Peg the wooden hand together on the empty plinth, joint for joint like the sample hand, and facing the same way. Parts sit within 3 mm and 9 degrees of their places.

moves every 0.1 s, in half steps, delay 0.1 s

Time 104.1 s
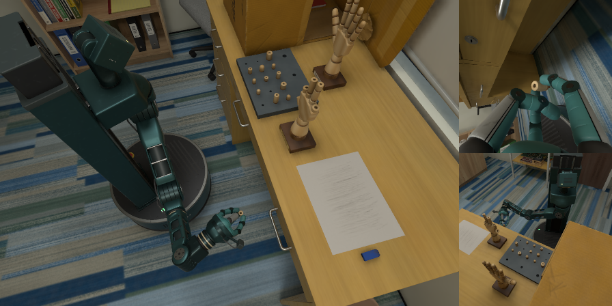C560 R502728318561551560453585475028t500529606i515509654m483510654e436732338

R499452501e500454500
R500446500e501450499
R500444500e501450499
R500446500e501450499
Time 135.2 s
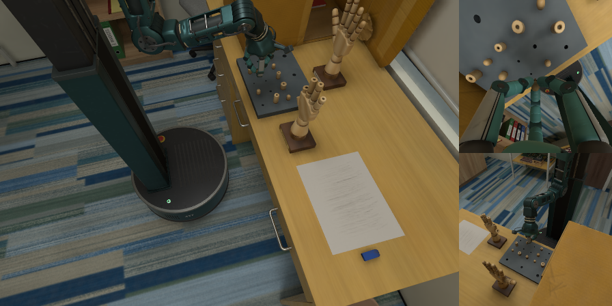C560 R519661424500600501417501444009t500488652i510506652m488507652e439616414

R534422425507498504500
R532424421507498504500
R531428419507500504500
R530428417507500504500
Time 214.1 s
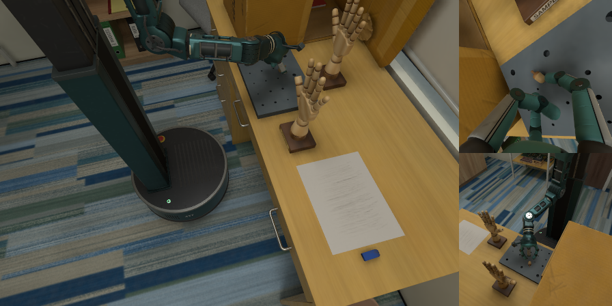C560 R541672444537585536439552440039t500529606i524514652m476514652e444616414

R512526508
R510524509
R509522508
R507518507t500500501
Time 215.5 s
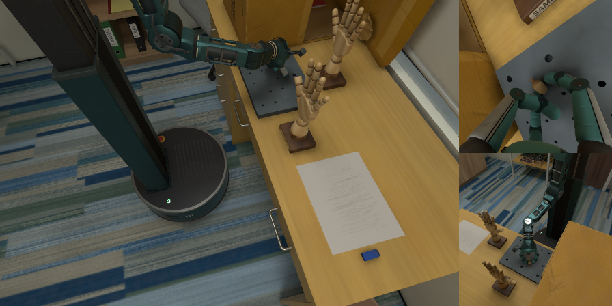C560 R544679447538585537439553440038t500529606i523513652m477513652e450616415

hold
Ri499499500
Ri498499500
Rt500500501
hold
Ri498499500
Rt500500499m501500500
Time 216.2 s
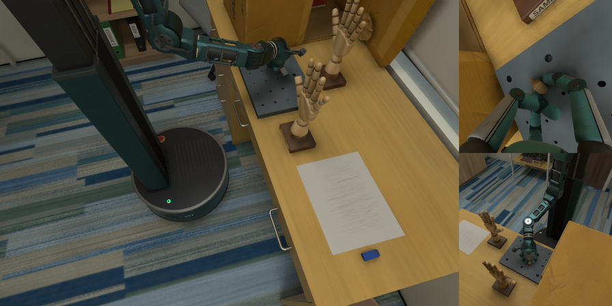C560 R544679447538585537439553440036t500529606i520512653m478513652e450616415

hold
Ri498499500
Rt500500501m501499500
hold
Ri498499500m501499500
Rm501499500
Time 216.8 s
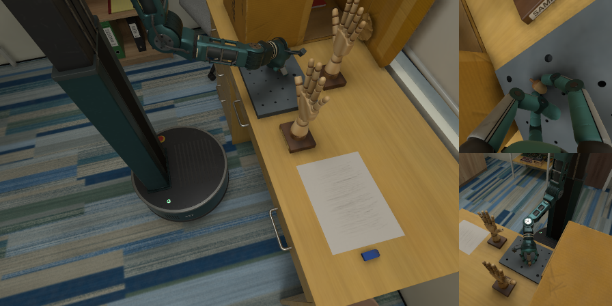C560 R544679447538585537439553440033t500529606i518510653m479512652e450616415

Rt500500499
Ri498499500m502499500
hold
hold
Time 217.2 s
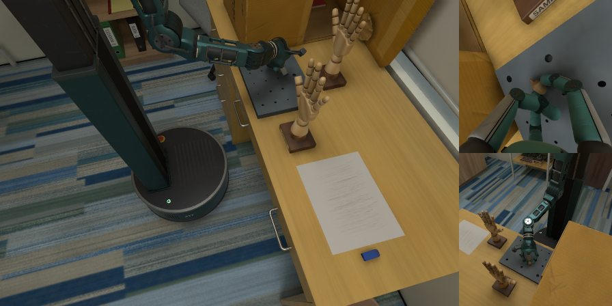C560 R544679447538585537439553440031t500529605i516509653m480511652e450616415

Rt500500501i498499500m502499500
hold
hold
Rt500500499
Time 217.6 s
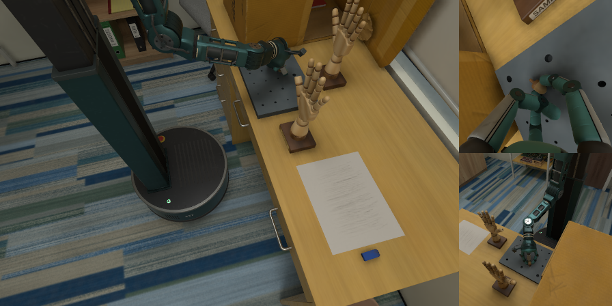C560 R544679447538585537439553440029t500529606i515509653m481511652e450616415

hold
R500498500
R500486500
R497474500499498499500t500500501
R493476496491494498500
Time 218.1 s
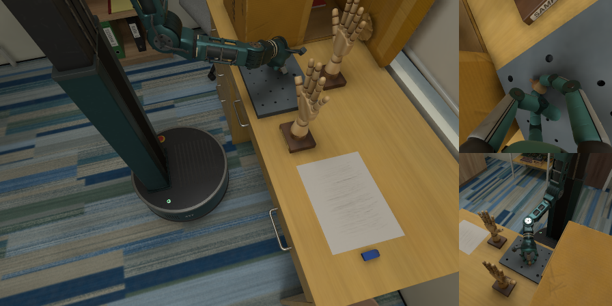C560 R544677447538585537439553440029t500529605i515509653m481511652e450616415

R488484489484490496500
R487492488476486497500
R488498489470482497500
R488502489469480496500
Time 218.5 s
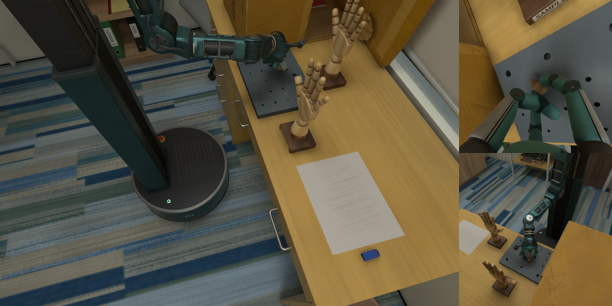C560 R542674445537588528446545429029t500529606i515509653m481511652e447616415

R488504486467478494500
R487504485466478496500
R488504484466480496500
R489504482467480497500
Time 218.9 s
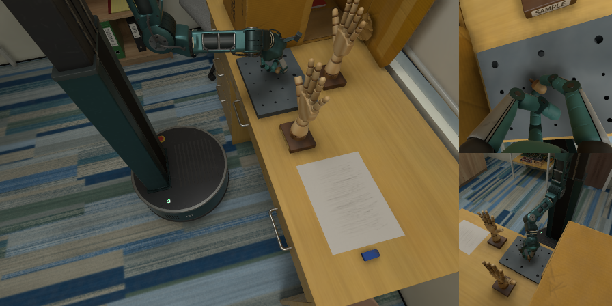C560 R539675442537592512459528413029t500529606i515509653m481511652e446616415

R488502481467478497500
R489500479467478497500
R489500476466480496500
R492498476466480496500
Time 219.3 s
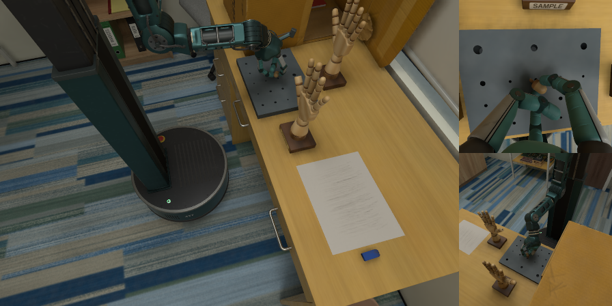C560 R537675437539592496474507404029t500529606i515509653m481511652e445616415

R492496476467478497500
R493496475466478499500
R495496473466480499500
R496492475467480497500
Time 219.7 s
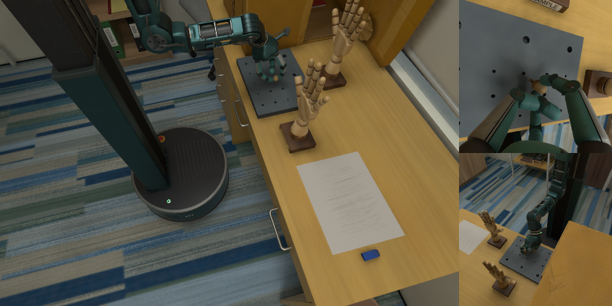C560 R535675431543588481489484402029t500529606i515509653m481511652e444616415

R496490475467480497500
R497490473466480499500
R497490473466480499500
R500488473466480499500
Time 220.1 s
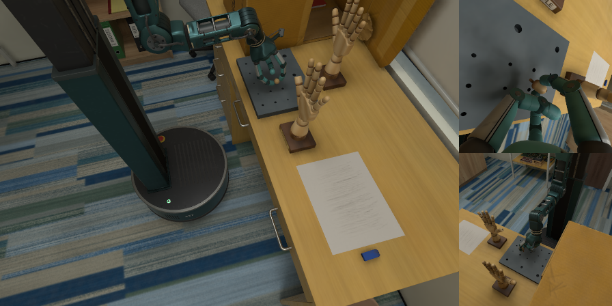C560 R535673425548581467502461408029t500529606i515509653m481511652e443616415

R500486473466480499500
R500484473466480499500
R500484473465482500500
R502484474465482500500
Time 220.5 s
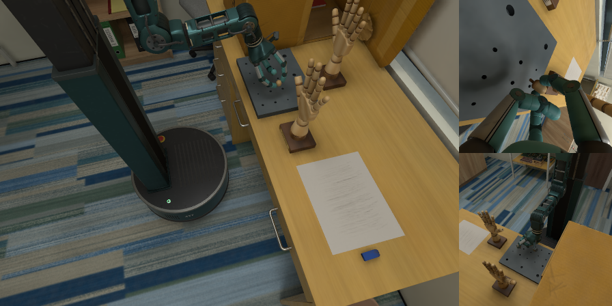C560 R535669419555571456514440421029t500529606i515509653m481511652e442616415

R503482476465482500500
R503482476465482500500
R503480476466482499500
R503478476463484499500
